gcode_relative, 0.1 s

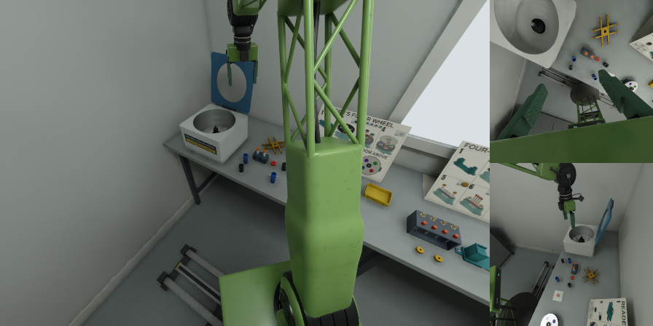R 819 18 450, 0 0 -100, 0 -100 0, 95. Base. Head -12 46. Camera 19 178 794, 68 -14 -72, -21 -98 0

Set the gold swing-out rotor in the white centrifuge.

G91 G1 X2.4 Y-12.0 Z-21.2 A0.0 B0.0 C0.0 S90.8
